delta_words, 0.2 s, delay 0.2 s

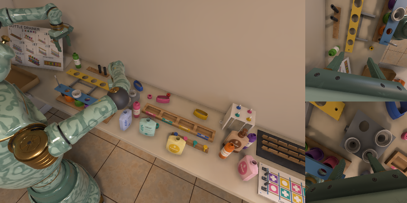R -156 787 761, -3 100 6, 94 1 34, 68. L -516 619 990, 0 100 0, -43 0 -90, 70. Base. Camera 902, 6 74 67, 100 -8 0

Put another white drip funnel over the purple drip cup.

R right 48 down 11 away 1 tipnear 4 tipright 2 L right 0 tipaway 0 B500500500
